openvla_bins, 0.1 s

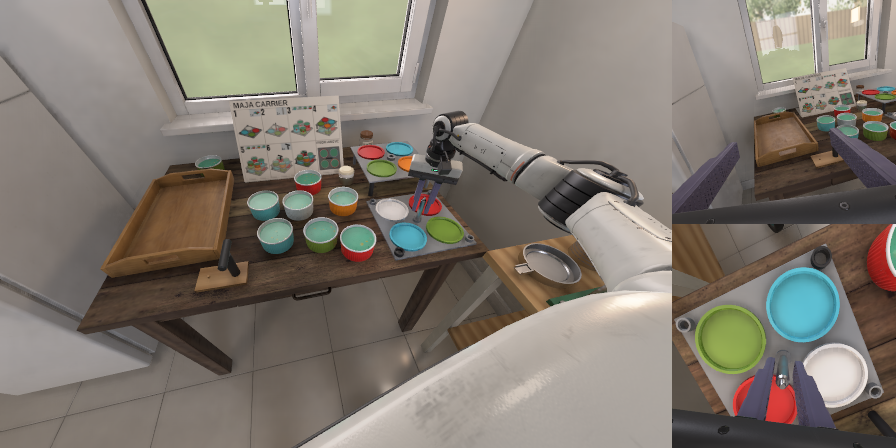R 273 -53 721, 0 70 71, -94 -25 25, 26. L -444 156 138, -5 -54 84, 100 -3 4, 128. Base. Camera 546, 0 -70 -72

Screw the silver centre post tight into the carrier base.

128 128 128 128 107 107 52 128 128 128 128 128 128 255 128 128 128
